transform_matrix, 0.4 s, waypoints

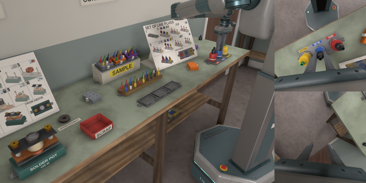R 591 -601 198, 0 0 -100, 48 88 0, 62. L 387 -81 78, 0 0 -100, 0 100 0, 28. Base. Camera -701 1177 651, 75 -41 -52, -47 -88 0
right matrix: -0.876 0.482 0.000 0.591 0.482 0.876 -0.001 -0.601 -0.001 -0.001 -1.000 0.198; gripper: 0.062
left matrix: -1.000 -0.004 0.005 0.387 -0.004 1.000 0.000 -0.081 -0.005 0.000 -1.000 0.078; gripper: 0.028
base: 0.000 0.000 0.000

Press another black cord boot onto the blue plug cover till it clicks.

right matrix: -0.876 0.482 0.000 0.612 0.482 0.876 -0.002 -0.562 -0.001 -0.001 -1.000 0.184; gripper: 0.046
left matrix: -1.000 -0.003 0.004 0.387 -0.003 1.000 0.001 -0.081 -0.004 0.001 -1.000 0.088; gripper: 0.041
